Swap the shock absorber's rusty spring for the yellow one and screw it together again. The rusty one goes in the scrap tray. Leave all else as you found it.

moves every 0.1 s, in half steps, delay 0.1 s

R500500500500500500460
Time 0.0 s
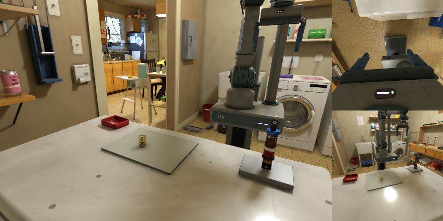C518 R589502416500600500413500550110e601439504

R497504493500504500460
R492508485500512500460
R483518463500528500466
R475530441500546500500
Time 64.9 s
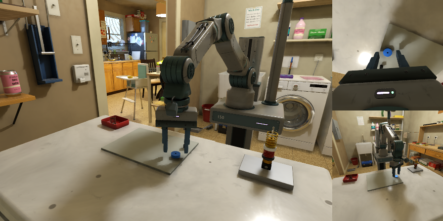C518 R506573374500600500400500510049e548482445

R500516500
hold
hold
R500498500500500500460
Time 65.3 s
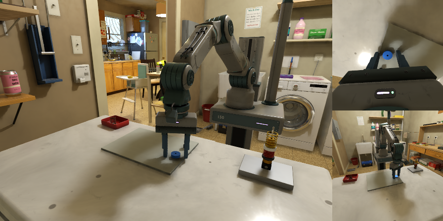C518 R506576374500600500400500510049e547484444

R500498500500500500460
R500500500500500500460
R500500500500500500473
hold
hold
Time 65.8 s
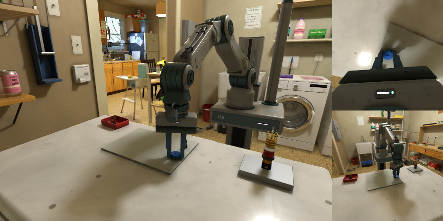C518 R506576374500600500400500510027e547484444

R500486500
R500470500
R504446499
R513432496
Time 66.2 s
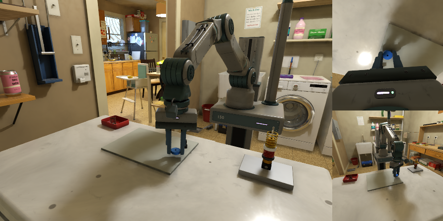C518 R506572374500600500400500510027e547483445

R536422489
R561424483
R583432476
R593442474
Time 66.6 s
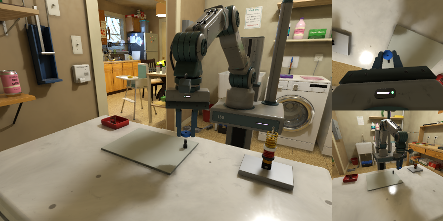C518 R515557371500600499400500510027e553476447

R595448472
R597452473
R599456473
R600458471
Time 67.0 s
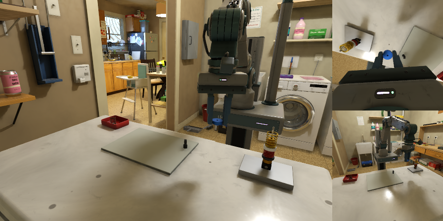C518 R535546366500600500400500510027e563469447

R600466471
R595478472
R589494475
R576506477
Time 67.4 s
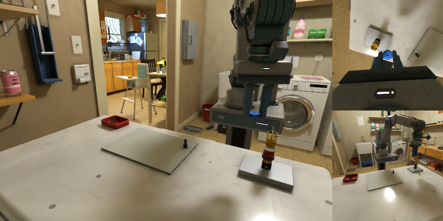C518 R555540360500600500400500510027e573466445

R551516486
R523522493
R506514499
hold
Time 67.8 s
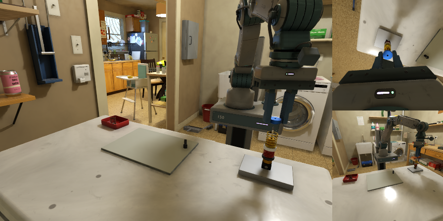C518 R564544358500600500400500509027e577466443

R500500500
hold
hold
R500504500
R500508500
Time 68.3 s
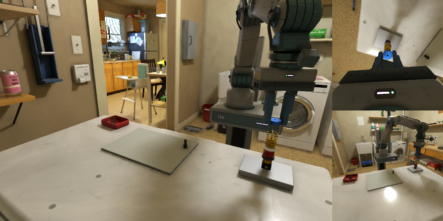C518 R564544358500600500400500510027e577466443

R498510500
R498512500
R500512502
R500512500
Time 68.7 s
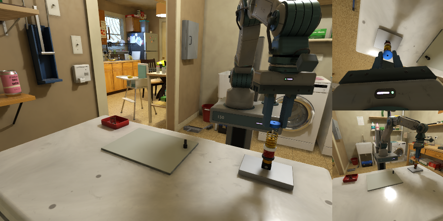C518 R564546358500600500400500510027e577467443

R500512500
R500512500
R500512502
R500510500
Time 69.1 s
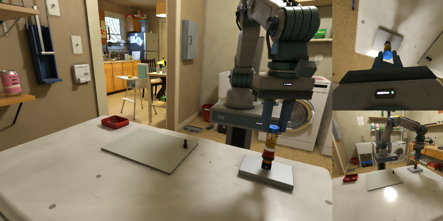C518 R564549358500600500400500510027e577467442

R500510500
R500510500
hold
hold
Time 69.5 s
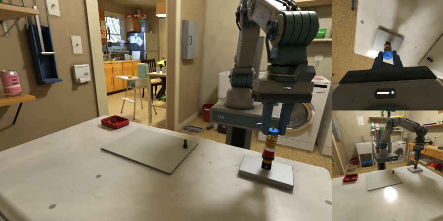C518 R564550358500600500400500510027e577467442

R500502500500500500521
hold
hold
hold
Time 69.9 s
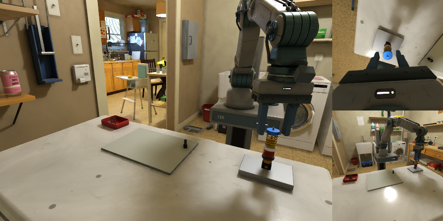C518 R564551358500600500400500510048e576468442

R500498500
R500488500
R500474502
R495460503
R489456506500500500482
